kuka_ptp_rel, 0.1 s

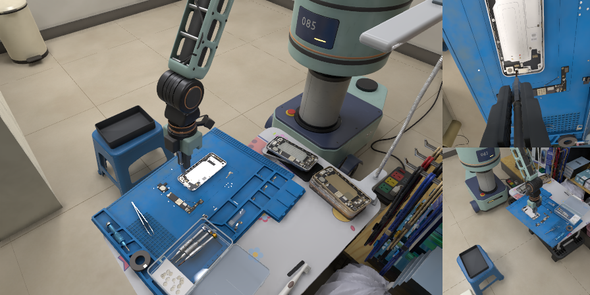R joints -2 82 5 64 -9 29 0, 699 55 482, 9 2 -100, -18 98 0, 10. Torso joints 17. Camera 945 521 1083, -44 -55 -71, -77 63 -1

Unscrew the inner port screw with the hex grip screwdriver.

PTP_REL {A1 -2.02, A2 0.41, A3 -3.10, A4 -0.77, A5 4.05, A6 1.15, A7 10.07}
GRIP(0.0)
